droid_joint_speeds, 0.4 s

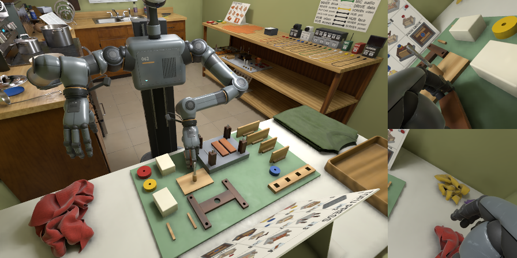R joints 42 79 -18 100 -113 82 -146, 584 -313 253, 1 0 -100, 99 -17 1, 96, tips 17 -13 122, 29 106 123, 6 107 125, -18 107 121. L joints 45 43 -66 117 21 -79 75, 536 26 34, 2 0 -100, -99 11 -2, 92, tips 16 6 123, 29 -103 124, 6 -102 125, -13 -41 58. Torso joints 619. Camera 1155 -154 672, -76 25 -60, 31 95 0

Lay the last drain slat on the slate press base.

[0.00, 0.00, 0.00, 0.00, 0.00, 0.00, 0.00, 0.00, 0.000, 0.000, 0.000, 0.000, 0.000, 0.000, 0.000, 0.000, 0.000, 0.000, 0.000, 0.000, 0.23, 0.12, 0.30, 0.27, 0.42, -0.34, -0.04, 0.19, 0.000, 0.000, 0.000, 0.000, 0.000, 0.000, 0.000, 0.000, 0.000, 0.000, 0.000, 0.000, -0.001]
